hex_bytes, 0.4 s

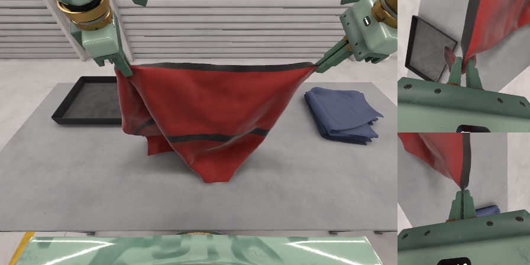R 297 210 348, -17 94 30, -1 -31 95, 3. L -174 212 342, -1 95 31, 26 30 -92, 11. Base. Head 0 54. Camera 1385, 0 81 58, 100 0 0

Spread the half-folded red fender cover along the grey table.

847888658800800800FFF82977164A800800800F42800800800800800
